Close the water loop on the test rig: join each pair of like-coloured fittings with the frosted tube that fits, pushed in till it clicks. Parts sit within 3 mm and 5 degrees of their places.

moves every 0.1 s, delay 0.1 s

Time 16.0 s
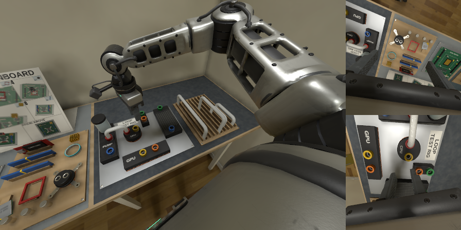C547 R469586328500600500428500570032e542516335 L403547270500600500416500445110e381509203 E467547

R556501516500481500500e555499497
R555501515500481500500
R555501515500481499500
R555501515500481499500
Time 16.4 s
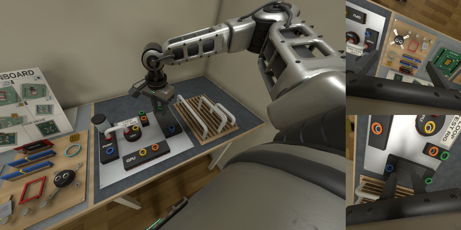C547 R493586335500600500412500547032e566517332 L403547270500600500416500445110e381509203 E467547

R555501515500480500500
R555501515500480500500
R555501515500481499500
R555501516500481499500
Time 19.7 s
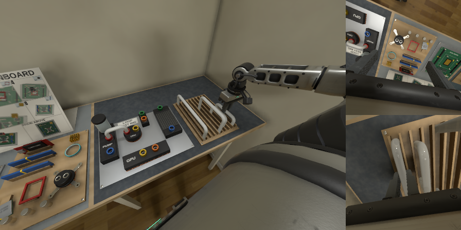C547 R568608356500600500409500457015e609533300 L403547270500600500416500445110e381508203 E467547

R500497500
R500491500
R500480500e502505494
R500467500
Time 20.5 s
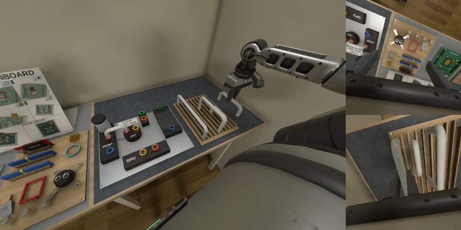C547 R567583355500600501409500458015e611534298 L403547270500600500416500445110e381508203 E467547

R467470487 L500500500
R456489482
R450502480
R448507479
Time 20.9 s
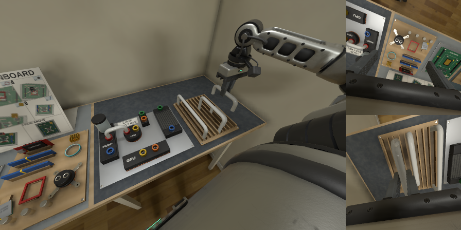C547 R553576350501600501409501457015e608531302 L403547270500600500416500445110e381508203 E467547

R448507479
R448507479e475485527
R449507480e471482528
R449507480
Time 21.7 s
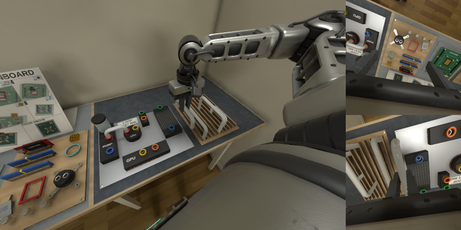C547 R509582332501600500410501457015e583519325 L403547270500600500416500445110e381508203 E467547

R448507480e446490518
R449507480
R449506480
R449506479
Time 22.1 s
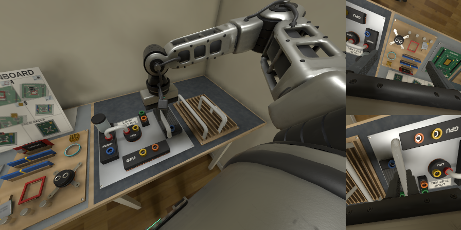C547 R487585323501600500409501458015e559515334 L403547270500600500416500445110e381508203 E467547

R451506481
R456506483
R467507487e463501496
R482510492
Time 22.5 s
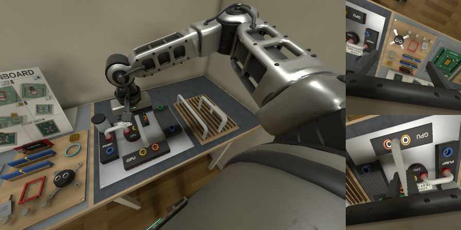C547 R467587315500600500409500457015e537516334 L403547270500600500416500445110e381508203 E467547

R494509497
R499505500
hold
hold
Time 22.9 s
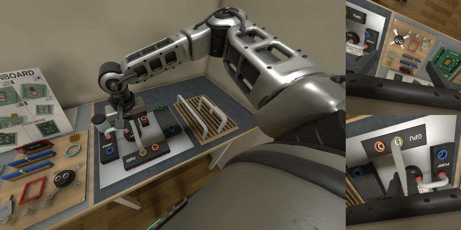C547 R464591314500600500409500457015e531518334 L403547270500600500416500445110e381508203 E467547

hold
R500504501
R500509501499500501500
R500513501
R500515501500500501500
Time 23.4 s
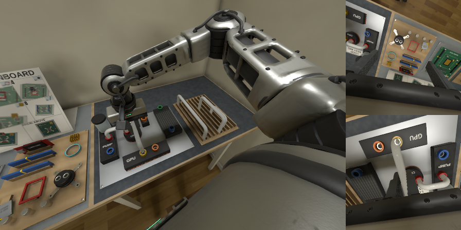C547 R464594314499600499409499458015e531520334 L403547270500600500416500445110e381508203 E467547

R500514500
R500513499
R500512500
R500511500
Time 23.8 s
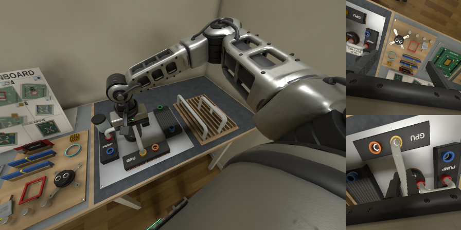C547 R464600314499600500409499457015e530523334 L403547270500600500416500445110e381508203 E467547

R500511500
R500513500
R500514500
hold
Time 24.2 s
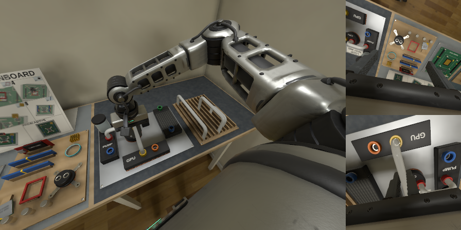C547 R464600314498600500410499457015e530523335 L403547270500600501416500445110e381508203 E467547

R500510500
R500505500
R500501500
R500497500
R500496500
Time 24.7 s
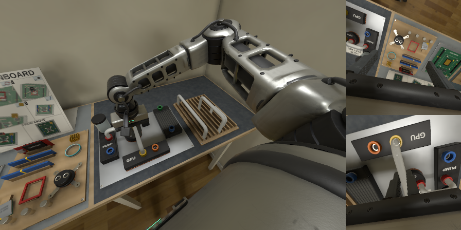C547 R464600314498600500409499458015e531523334 L403547270500600500416500445110e381508203 E467547

hold
hold
R500496500499500500517
hold
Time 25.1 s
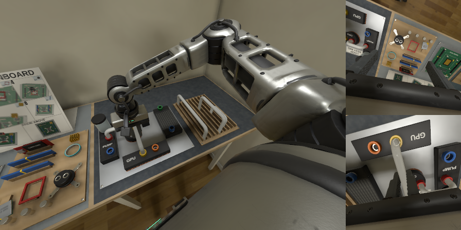C547 R464599314498600500409498458031e531523334 L403547270500600500416500445110e381508203 E467547

hold
hold
R500498500
R500493499
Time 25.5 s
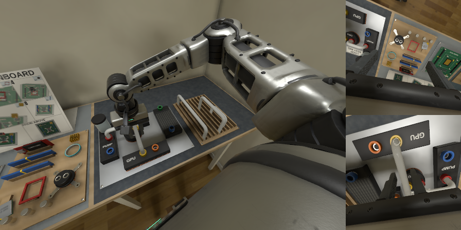C547 R464599314498600499409498458032e531522334 L403547270500600500416500445110e381508203 E467547

R502483500
R504471502
R515470506
R531479512e534485501
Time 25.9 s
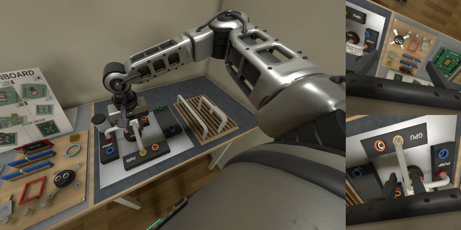C547 R467588315498600499409498458032e536517335 L403547270500600500416500445110e381508203 E467547

R544490518500500499500e547492501
R549496519e552500499
R550501519e554504496
R550502520
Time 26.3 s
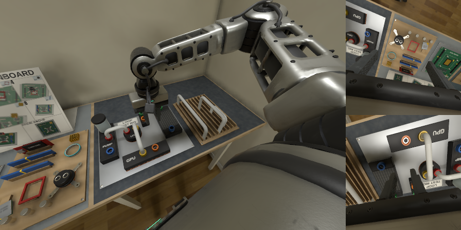C547 R484585322498600499409498458032e551516335 L403547270500600500416500445110e381508203 E467547

R550501520
R550501520
R549502519
R549502519
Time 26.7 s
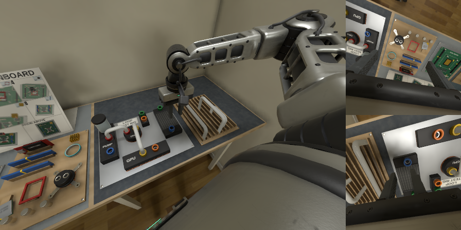C547 R505586330499600499410498457032e575519330 L403547270500600500416500445110e381508203 E467547

R549501520
R550501520
R550501520
R549502520500500499500
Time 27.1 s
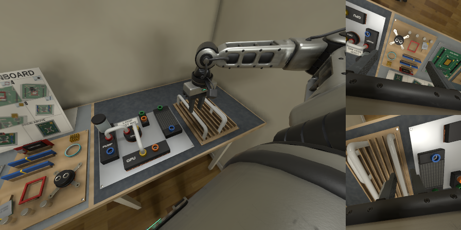C547 R526587339499600499410498457032e594525318 L403547270500600500416500445110e381508203 E467547

R549502520
R550502519
R547501518501500499500
R542501516
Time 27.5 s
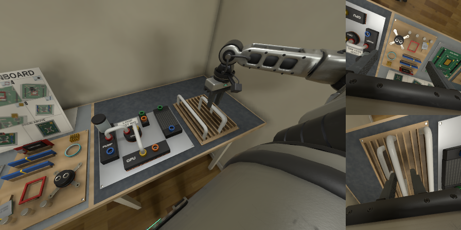C547 R548587347499600499409499458032e605530306 L403547270500600500416500445110e381508203 E467547

R530504512
R516508507e503505493
R506508503e500504498
hold
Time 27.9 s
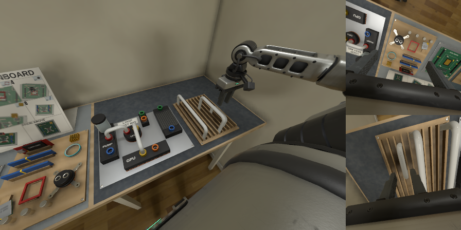C547 R559590351500600500410500457032e609533300 L403547270500600500416500445110e381508203 E467547

hold
hold
R500504500
R499509500
R499517499
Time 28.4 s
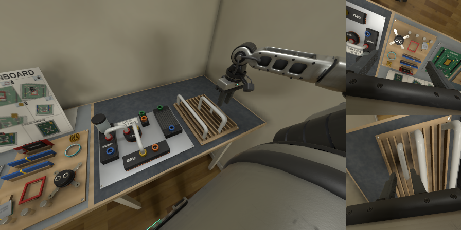C547 R559591351500600500410500457032e609533300 L403547270500600500416500445110e381508203 E467547

R499524499
R500527499
R500525500
R500519499
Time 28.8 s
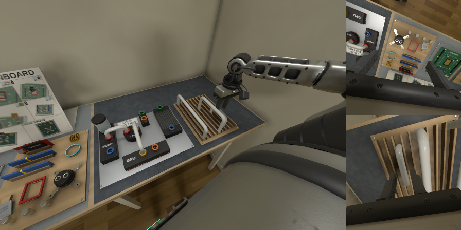C547 R558600351500600500409500457032e609533301 L403547270500600500416500445110e381508203 E467547

R500512499
R500505500
hold
hold
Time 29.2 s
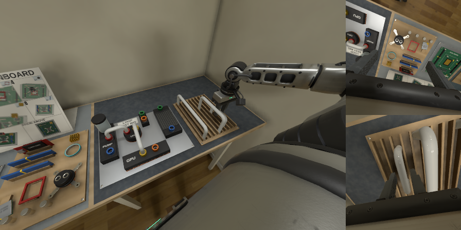C547 R558605351500600500410500457032e608532302 L403547270500600500416500445110e381508203 E467547

R500500500500500500468
hold
hold
hold
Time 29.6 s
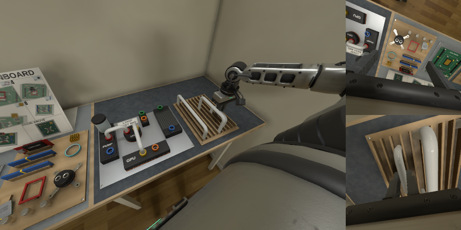C547 R558605351500600500410500457015e608532302 L403547270500600500416500445110e381508203 E467547

R500499500
R500494500
R500486500
R500472500
R499460500
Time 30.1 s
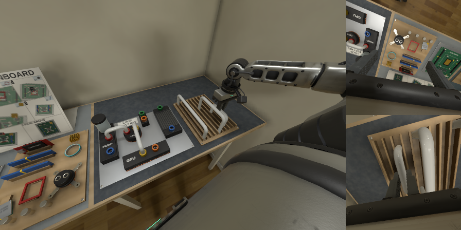C547 R558601351500600500409500458015e609532301 L403547270500600500416500445110e381508203 E467547

R499450500
R497447500499501500500
R487453501499507500500
R476464503500513499500
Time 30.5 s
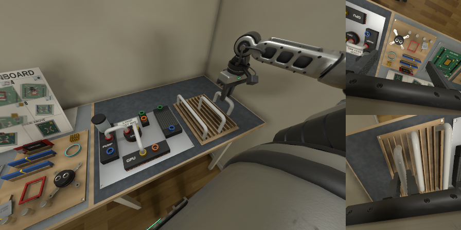C547 R556578351499600500408499461015e608531302 L403547270500600500416500445110e381508203 E467547

R467482503500517499500
R463496503500519500500
R462505503500519500500e479487523
R462507503500519501500e477485522
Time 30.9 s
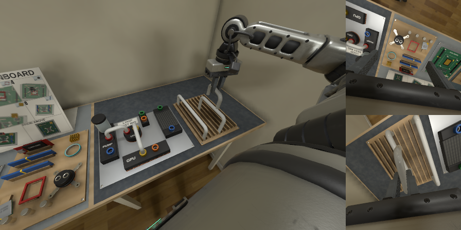C547 R541575352501600500401501487015e600527312 L403547270500600500416500445110e381508203 E467547

R462506503500520501500e476487522
R462506503500520500500e475489521
R461506503500520500500
R462506503501520500500
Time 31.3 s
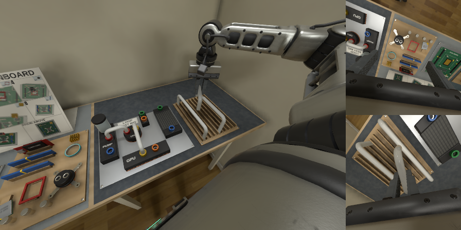C547 R527577353501600499401501512015e592522319 L403547270500600500416500445110e381508203 E467547

R462506503501520501500
R462506503500520501500
R462506503500520500500
R462506503500519500500
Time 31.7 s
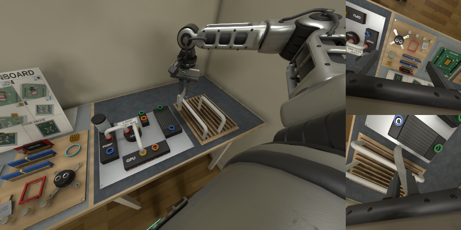C547 R508579355501600499410501544015e575518329 L403547270500600500416500445110e381508203 E467547

R462506503500519500500
R463506503500520500500
R462506503501520501500
R462506503501520501500e465496506
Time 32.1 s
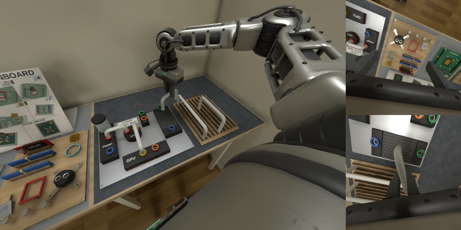C547 R494582356501600499424501565015e564518333 L403547270500600500416500445110e381508203 E467547

R463506503500519500500
R463506503500519500500
R466506503501518500500
R470506503501515500500
